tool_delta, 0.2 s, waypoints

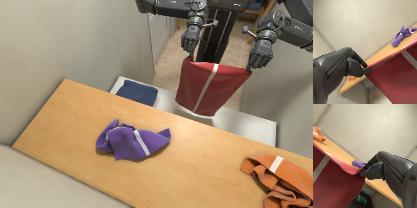R 111 487 463, -15 79 -60, -29 -62 -73, 0, tips 13 37 104, 13 49 106, 5 38 53, -8 36 47, -18 35 42. L 316 488 382, -31 79 -54, 29 62 73, 0, tips 12 -33 105, 14 -42 105, 5 -38 53, -8 -36 47, -18 -35 42. Base. Camera 1009, -5 89 46, 100 6 0

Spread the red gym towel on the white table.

R499500500500500500500t507539472i511456469m500500500r500500500l500499501 L499500500t507459472i510539469m500500500r500500500l501501501 B500500500
